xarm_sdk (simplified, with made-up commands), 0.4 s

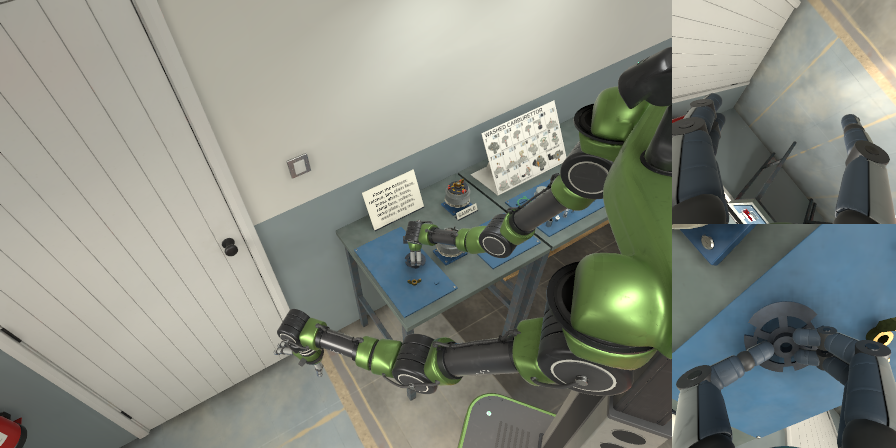R 562 -407 844, -1 5 -100, -37 93 5, 19, tips 0 -19 130, 12 17 131, -12 17 131. L 727 220 1018, 48 0 -88, -88 0 -48, 126, tips 0 75 145, 12 -74 147, -12 -74 147. Base. Camera 211 614 2184, 40 -58 -71, -89 -43 -15
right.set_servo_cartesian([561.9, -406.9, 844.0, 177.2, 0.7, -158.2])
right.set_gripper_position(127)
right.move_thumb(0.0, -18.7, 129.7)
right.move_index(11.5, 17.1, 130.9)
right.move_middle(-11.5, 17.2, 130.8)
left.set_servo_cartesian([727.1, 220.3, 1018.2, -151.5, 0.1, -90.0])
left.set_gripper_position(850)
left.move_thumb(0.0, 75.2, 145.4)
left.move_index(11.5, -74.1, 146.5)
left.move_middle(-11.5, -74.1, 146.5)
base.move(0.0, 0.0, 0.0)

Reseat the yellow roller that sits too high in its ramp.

right.set_servo_cartesian([561.4, -406.5, 837.1, 177.3, 0.8, -158.2])
right.set_gripper_position(29)
right.move_thumb(0.0, -16.2, 128.2)
right.move_index(11.5, 15.1, 130.5)
right.move_middle(-11.5, 15.2, 130.3)
left.set_servo_cartesian([727.3, 220.5, 1018.1, -151.4, 0.1, -90.0])
